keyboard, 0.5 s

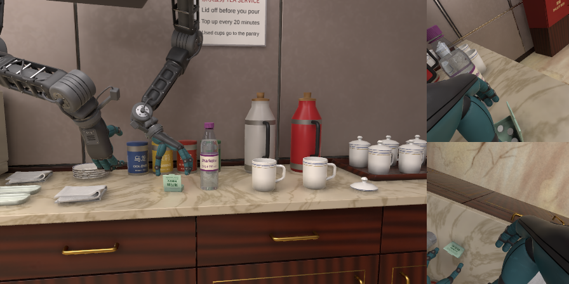R -257 140 906, 17 26 95, 2 96 -27, 66, tips 14 6 125, 21 87 126, 4 88 125, -12 88 122. L -137 251 1103, 4 99 -15, -99 5 10, 83, tips 15 2 124, 21 -96 125, 4 -96 125, -12 -96 122. Base. Camera 317, 0 14 99, 100 0 0

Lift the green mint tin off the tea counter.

L> d1 f34
